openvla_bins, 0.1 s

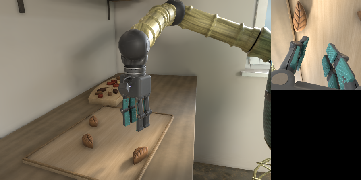R 3 96 638, 2 96 29, -74 -18 64, 43. Base. Camera 362, -2 -96 -29

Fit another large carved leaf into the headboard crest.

130 137 114 129 122 126 98 128 128 128
